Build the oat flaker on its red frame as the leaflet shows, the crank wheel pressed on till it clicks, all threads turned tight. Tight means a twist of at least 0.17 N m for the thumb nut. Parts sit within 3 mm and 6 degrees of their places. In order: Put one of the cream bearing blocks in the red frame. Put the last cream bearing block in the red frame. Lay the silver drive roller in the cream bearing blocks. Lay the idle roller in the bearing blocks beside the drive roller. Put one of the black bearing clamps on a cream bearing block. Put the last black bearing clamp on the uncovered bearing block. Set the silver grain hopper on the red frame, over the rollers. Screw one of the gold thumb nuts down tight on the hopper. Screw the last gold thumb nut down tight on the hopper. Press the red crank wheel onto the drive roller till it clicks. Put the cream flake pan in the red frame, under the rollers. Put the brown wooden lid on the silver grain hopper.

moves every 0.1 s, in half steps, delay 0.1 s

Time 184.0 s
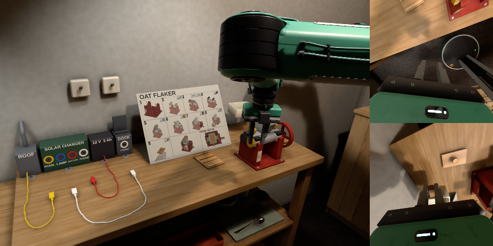C524 R595617567476597500529508405015e691523551 L561604438499600500600501497029e527518357

R521420394499530498500e516432496
R522426390499530498500e511440494
R521432388500530500500e499450492
R520434384498530501500e492452490
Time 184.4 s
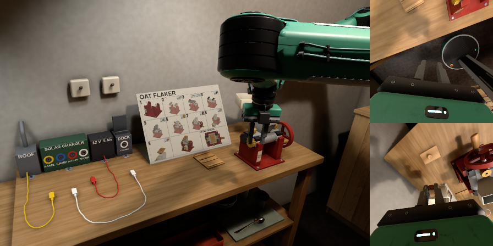C524 R600598542477597506504507400015e697504550 L561604438499600500600501497029e527518357

R518440381498532501500e478454487
R517446377499532498500e465460485
R516452375499532498500e450462480
R515456378498532501500e442460474
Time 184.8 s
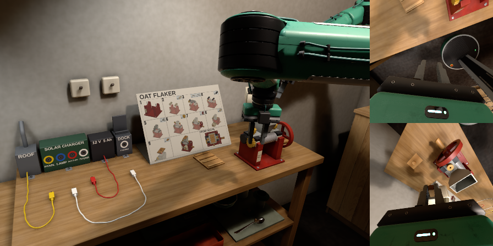C524 R604586516479597511480507402015e691494547 L561604438499600500600501497029e527518357

R514462376498534501500e429464468
R515468371500536500500e416464462
R515476371500536500500e404470452
R514486374500538500500e397476444
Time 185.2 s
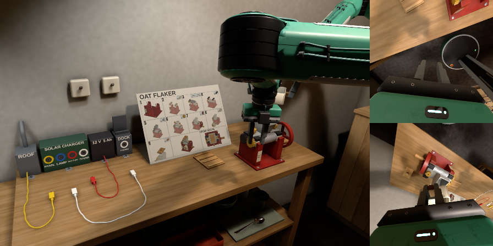C524 R606579492482597516459507409015e679487541 L561604438499600500600501497029e527518357

R515502371498544501500e386488433
R515522378498546501500e384504427
R516554392498546501500e384532425
R514584416498542501500e396560436
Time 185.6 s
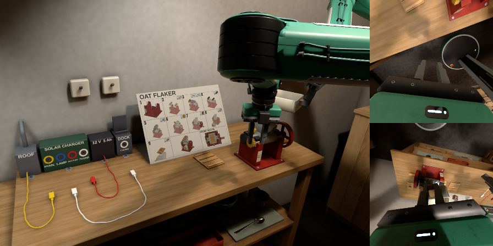C524 R609580465488597521432507427015e654484527 L561604438499600500600501497029e527518357

R513608442498536501500e413580448
R511620466500528500500e433590463
R510626481500518500500e449598472
R509626488499512503500e462598478
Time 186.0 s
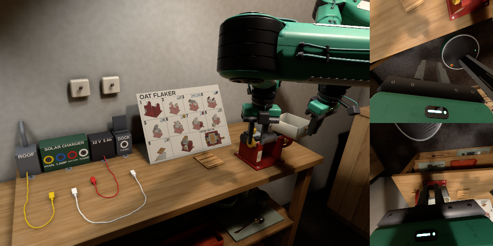C524 R611603451494597523415508448015e634500514 L561604438499600500600501497029e527518358

R506626494499508503500e476610487
R505622496501506502500e505648513
R504596499e523640523
R503566501e526602518
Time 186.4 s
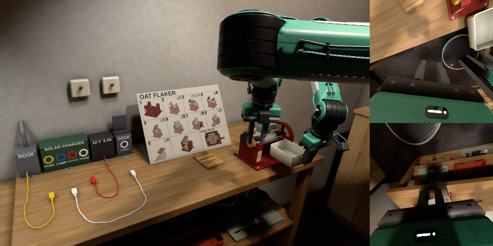C524 R612634449496597523412507454015e631533513 L561604438499600500600501497029e527518358

R503532501e519556510
R504514501500500500500e513532506
R502504499e508516505
R502502499
